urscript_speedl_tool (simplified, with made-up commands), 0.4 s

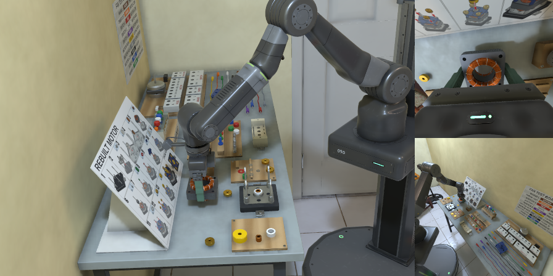R -85 776 1138, 0 100 0, 9 0 100, 86. Base. Camera 826, -4 47 88, 100 9 0

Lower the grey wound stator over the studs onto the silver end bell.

speedl(in_tool([-0.121, 0.001, -0.154, 0.00, -0.01, -0.04]), a=5)
rq_move(82)
set_base([0.000, 0.000, 0.000])
